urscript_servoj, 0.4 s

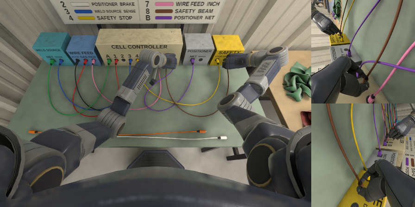R joints 23 51 29 47 25 -89 -152, 634 -413 56, 69 -12 -71, -2 98 -18, 3, tips 16 34 124, 16 59 126, 7 44 65, -10 42 58, -22 41 53. L joints -16 39 -15 64 20 -55 -82, 634 -62 57, 70 12 -71, 0 99 17, 2, tips 15 -35 124, 16 -60 126, 6 -44 65, -10 -42 58, -22 -41 53. Torso joints 620. Base. Head 0 63. Camera 97 -2 621, 45 0 -89, 0 -100 0
servoj([0.3955, 0.8884, 0.5016, 0.8174, 0.4410, -1.5558, -2.6497]) # right
rq_move(247) # right
set_thumb([0.016, 0.034, 0.124]) # right
set_index([0.016, 0.059, 0.126]) # right
set_middle([0.007, 0.044, 0.065]) # right
set_ring([-0.010, 0.042, 0.058]) # right
set_little([-0.022, 0.041, 0.053]) # right
servoj([-0.2743, 0.6725, -0.2617, 1.1228, 0.3559, -0.9528, -1.4251]) # left
rq_move(250) # left
set_thumb([0.015, -0.035, 0.124]) # left
set_index([0.016, -0.060, 0.126]) # left
set_middle([0.006, -0.044, 0.065]) # left
set_ring([-0.010, -0.042, 0.058]) # left
set_little([-0.022, -0.041, 0.053]) # left
set_torso([0.620])
set_base([0.000, 0.000, 0.0000])
set_head([-0.0009, 1.1010])

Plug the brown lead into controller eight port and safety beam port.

servoj([0.4127, 0.9451, 0.4785, 0.7266, 0.4137, -1.5453, -2.6401]) # right
rq_move(255) # right
set_thumb([0.016, 0.047, 0.120]) # right
set_index([0.018, 0.045, 0.121]) # right
set_middle([0.007, 0.045, 0.063]) # right
set_ring([-0.010, 0.043, 0.056]) # right
set_little([-0.021, 0.041, 0.052]) # right
servoj([-0.2747, 0.7244, -0.2547, 1.0588, 0.3838, -0.9768, -1.4325]) # left
rq_move(255) # left
set_thumb([0.016, -0.049, 0.119]) # left
set_index([0.017, -0.047, 0.121]) # left
set_middle([0.006, -0.045, 0.064]) # left
set_ring([-0.010, -0.043, 0.056]) # left
set_little([-0.022, -0.042, 0.051]) # left
